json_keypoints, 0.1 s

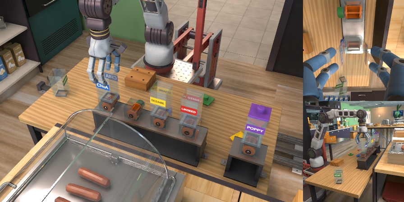R 892 116 254, 0 1 -100, 99 12 0, 66, tips 19 -41 146, 18 41 146, -18 41 146, -18 -41 146. Base. Camera 1538 699 865, -65 -40 -65, -52 86 -1
{"arm": {"points": [891.6, 115.1, 374.2, 848.7, 111.2, 254.2, 934.4, 121.7, 254.2], "thumb": [18.5, -41.4, 145.9], "index": [18.4, 40.9, 146.3], "middle": [-18.4, 40.8, 146.0], "ring": [-18.4, -41.1, 146.2]}, "base": [0.0, 0.0, 0.000]}

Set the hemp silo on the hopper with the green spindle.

{"arm": {"points": [891.4, 113.6, 408.0, 848.5, 109.8, 287.9, 934.3, 120.3, 288.1], "thumb": [18.5, -41.2, 146.9], "index": [18.4, 41.6, 146.2], "middle": [-18.4, 41.2, 146.9], "ring": [-18.4, -41.1, 147.1]}}
